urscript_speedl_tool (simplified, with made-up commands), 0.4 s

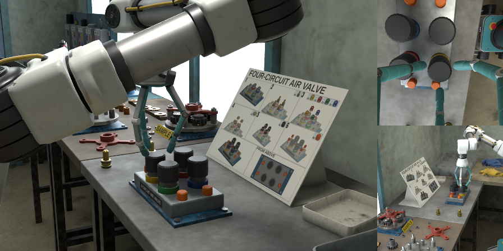R -77 317 1018, 0 100 0, -100 0 0, 52, tips 0 -33 200, 28 16 199, -28 16 199. Camera 433, 0 25 97, 100 0 0

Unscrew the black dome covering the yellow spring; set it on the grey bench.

speedl(in_tool([0.001, 0.001, 0.000, 0.00, 0.00, 1.96]), a=5)
rq_move(178)
set_thumb([0.000, 0.000, 0.000])
set_index([0.001, 0.000, 0.002])
set_middle([0.002, 0.003, 0.000])
